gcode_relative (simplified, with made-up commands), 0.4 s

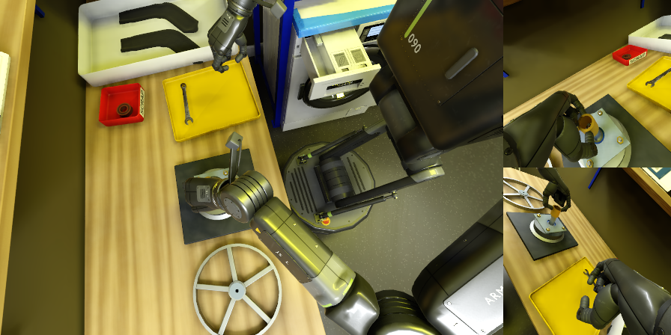R 385 -253 190, 0 0 -100, 91 42 0, 13, tips 17 27 106, 18 67 108, 6 44 74, -10 40 66, -21 39 60. L 518 49 135, -3 -30 -95, -98 18 -3, 17, tips 15 -23 107, 17 -67 109, 7 -45 62, -10 -43 56, -22 -42 51. Base. Camera 412 222 710, -2 -31 -95, -97 23 -6

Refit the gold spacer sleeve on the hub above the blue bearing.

T2 G91 G1 X-0.3 Y0.7 Z-2.3 A0.0 B0.0 C0.0 S2.4
